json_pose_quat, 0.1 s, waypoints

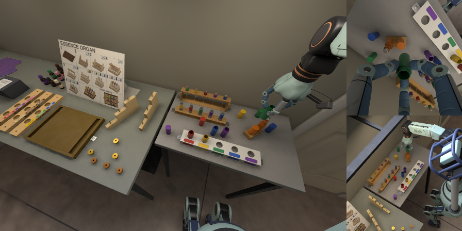R 414 -91 210, 1 0 -100, -10 99 0, 21, tips 0 -19 146, 16 9 146, -17 10 146. Base. Camera 49 222 592, 58 10 -81, 16 -99 0
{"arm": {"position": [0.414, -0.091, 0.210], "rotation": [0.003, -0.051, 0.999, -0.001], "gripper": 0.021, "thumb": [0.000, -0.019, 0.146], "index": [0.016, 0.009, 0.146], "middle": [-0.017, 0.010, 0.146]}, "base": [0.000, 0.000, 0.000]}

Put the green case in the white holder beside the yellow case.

{"arm": {"position": [0.364, -0.011, 0.194], "rotation": [0.000, -0.051, 0.999, 0.003], "gripper": 0.007, "thumb": [0.000, -0.007, 0.141], "index": [0.003, 0.001, 0.139], "middle": [-0.002, 0.002, 0.139]}, "base": [0.001, 0.001, 0.001]}
